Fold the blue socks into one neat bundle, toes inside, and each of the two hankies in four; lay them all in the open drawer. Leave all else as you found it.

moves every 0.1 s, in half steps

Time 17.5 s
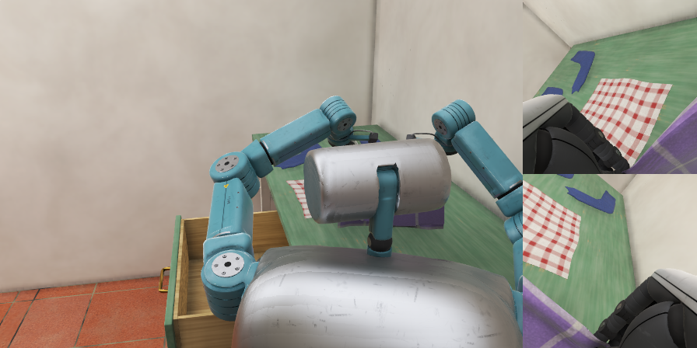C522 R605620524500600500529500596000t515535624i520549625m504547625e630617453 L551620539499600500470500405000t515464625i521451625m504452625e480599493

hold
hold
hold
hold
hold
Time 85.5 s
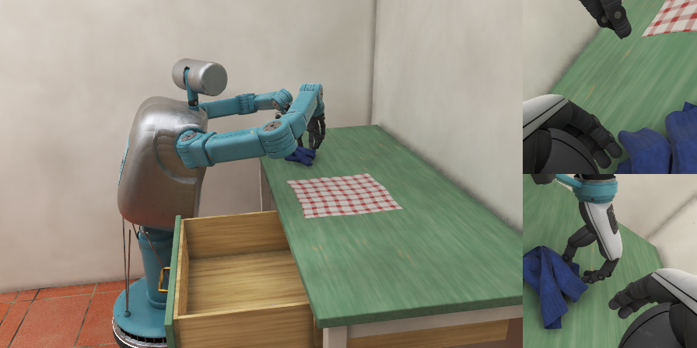C522 R543632658500600500537500593096t515490624i521603625m504603625e506602572 L539653697500600500401500517029t515475625i521432625m504432625e477620762

L480488465500498500500t501500500e508486485
L483474474e508476485
L488450486500494500500
L492432501500492500500
L490430531500486500500
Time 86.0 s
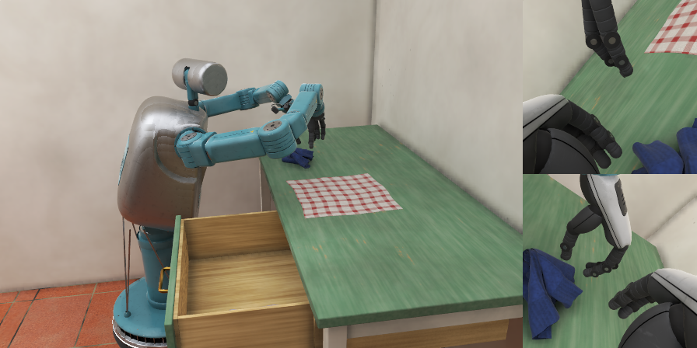C522 R543632658500600500537500593096t515490624i521603625m504603625e506602572 L535642693500600500401500512028t515475625i521432625m504432625e479614759

L485440559500482500500
L480456582500480502500
L481468590500480500500e459486555
L482478578500482500500e464488544
L489484559500486500500e472492533
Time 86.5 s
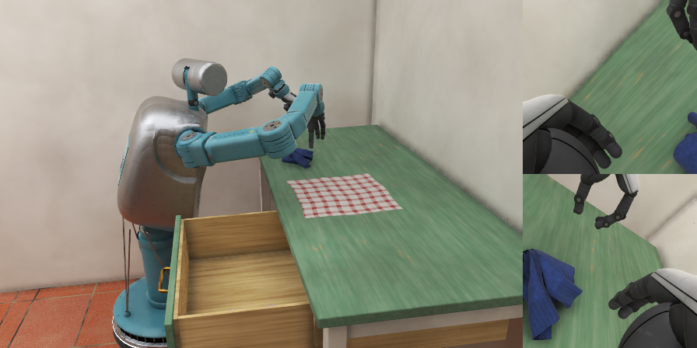C522 R543632658500600500537500593096t515490624i521603625m504603625e506602572 L531632713500600500400500495028t515475625i521432625m504432625e470609770

L494492532
hold
L500500500
hold
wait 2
R498504514t500505501i500492501m500495500 L493506487500500498500t500494499i500504500m500504500
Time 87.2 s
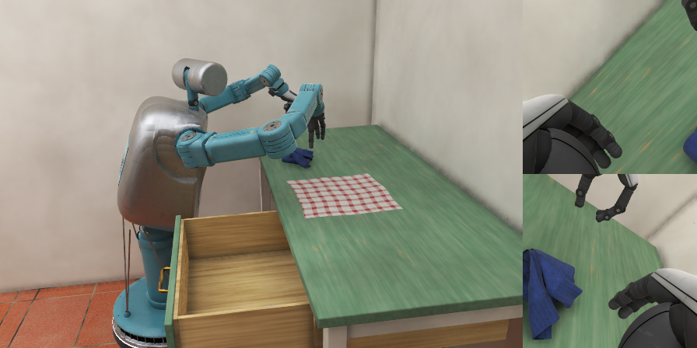C522 R543632658500600500537500593096t515491624i521603625m504603625e506602572 L530631716500600500400500493028t515475625i521432625m504432625e469609772

R496510530t500511501i500487501m500489500 L487514474500502496500
R495514538500498500500t500512500i500487500m500488500 L485518470501506494500i500505500m500504500
R493514537t500510500i500489500m500488500e509494525 L486516468501506492500i500501500m500501500
R493512537500498500500t500509500i500489500m500488500 L484516468499504492500t501490497i500506498m500503499
R493510537t500511500i500495500m500489500 L482516468499504492500t500501500i500501500m500499500
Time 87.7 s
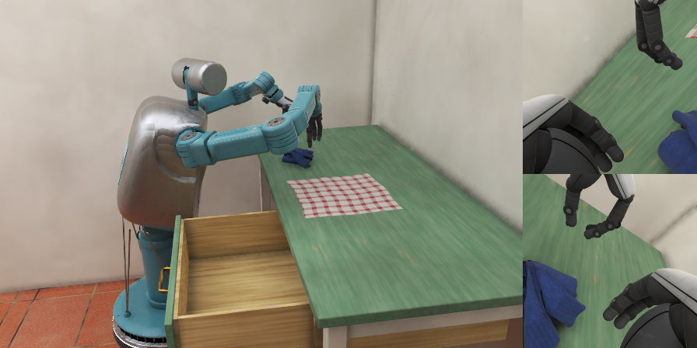C522 R541635668500600500536500593062t516507625i521583626m504585625e509601578 L526636707507600500400507497013t516465623i521439624m504437625e470610771

R495514538500498500500i500496500m500495500 L484520468499506494500t500493498i500506498m500503499
R495514538t500498500i500499500m500499500 L486518468501506494500t499504502i500498501m500501501
R495514538t500504499i500492499m500497499 L486518468501506494500t500496500i500502500m500502500
R494516536500498500500t500500499i500498500m500498500 L484520468499504494500t501487496i499508498m500504499
R496520534t500503500 L485524470499504494500t500503501i500499501m500500501
